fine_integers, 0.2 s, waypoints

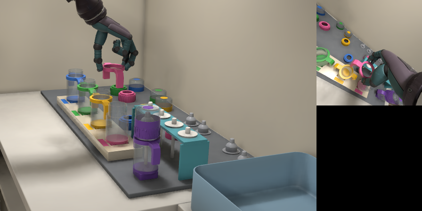R 561 -87 1015, 0 0 -100, 100 6 0, 54, tips 15 10 124, 24 79 125, 6 79 125, -10 42 56, -22 42 51. Base. Camera 102 -1340 1315, 41 87 -29, 91 -41 4
56063,-8693,101521,21492,22902,54,5358,1529,1026,12437,2415,7886,12548,624,7880,12520,-1001,4212,5628,-2187,4199,5106,0,0,0

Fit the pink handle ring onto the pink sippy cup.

55003,-14627,100260,21464,22929,12,3914,1628,2591,12273,2353,7091,12480,615,7159,12340,-1051,4165,5687,-2152,4200,5092,-8,7,-1
